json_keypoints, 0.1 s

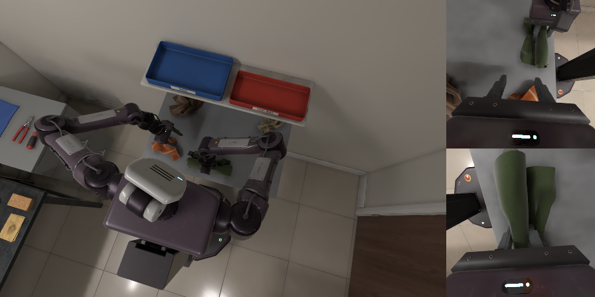R 301 -19 779, 0 0 -100, 100 -2 0, 30. L 371 165 872, -2 -57 -82, -100 2 1, 60. Base. Camera 66 -163 2041, 27 8 -96, 27 -96 0
{"right": {"points": [301.2, -19.8, 899.4, 276.1, -18.8, 779.4, 326.6, -19.7, 779.4]}, "left": {"points": [373.1, 232.9, 971.1, 331.2, 165.5, 872.6, 411.2, 163.9, 872.1]}, "base": [0.0, 0.0, 0.000]}

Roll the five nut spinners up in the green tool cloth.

{"right": {"points": [300.2, -21.2, 897.1, 277.6, -20.6, 777.1, 322.5, -21.4, 777.1]}, "left": {"points": [373.1, 233.0, 971.1, 331.2, 165.5, 872.7, 411.1, 164.0, 872.2]}}
